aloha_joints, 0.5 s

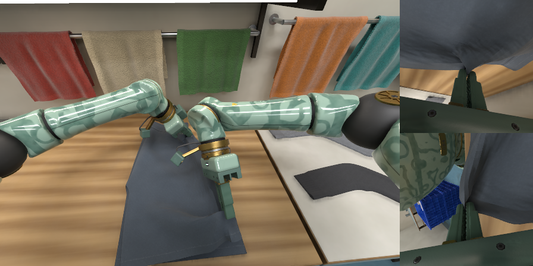R joints 111 14 -102 92 -91 128 -77, 383 -60 80, -72 -20 -66, 62 24 -75, 3. L joints 99 28 -82 86 102 -71 8, 660 42 60, 28 -46 -84, 92 39 9, 3. Torso joints 146. Base. Head 0 42. Camera 245 0 432, 74 0 -67, 0 -100 0
[1.726, 0.491, -1.425, 1.503, 1.772, -1.238, 0.138, 0.03, 1.935, 0.239, -1.780, 1.608, -1.595, 2.229, -1.343, 0.03, 0.146, 0.000, 0.000, 0.000, 0.000, 0.734]

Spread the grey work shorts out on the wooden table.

[1.696, 0.527, -1.433, 1.620, 1.515, -1.140, 0.195, 0.01, 1.894, 0.269, -1.803, 1.637, -1.654, 2.139, -1.306, 0.01, 0.146, 0.000, 0.000, 0.000, 0.000, 0.734]
